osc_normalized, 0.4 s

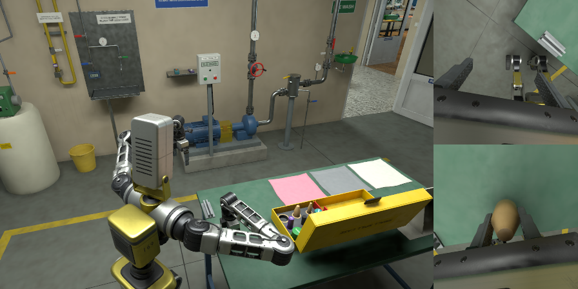R 290 -198 49, 6 -4 -100, -53 -85 0, 43. L 390 221 252, 0 0 -100, -21 -98 0, 110. Base. Camera -441 -740 1037, 66 57 -49, 64 -77 -2

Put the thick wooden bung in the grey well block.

[0.200, -0.095, 0.270, 0.000, 0.000, 0.000, 0.41, 0.000, 0.000, 0.000, 0.000, 0.000, 0.000, -1.00, 0.000, 0.000, 0.000]
